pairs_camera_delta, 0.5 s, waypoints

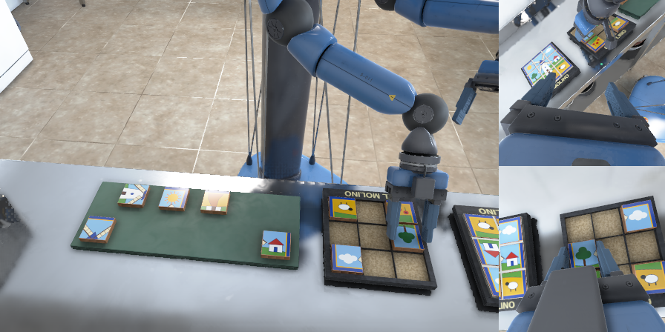R 302 127 699, -6 98 17, -99 -7 8, 54. L 474 -89 747, -41 91 5, -54 -29 79, 94. Base. Camera 642, -1 -69 -73

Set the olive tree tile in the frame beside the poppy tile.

R: position x=+0 y=+0 z=+1 grip=-7 | L: position x=+0 y=+0 z=+0 | base forward=+0 left=+0 turn_left=+0.0
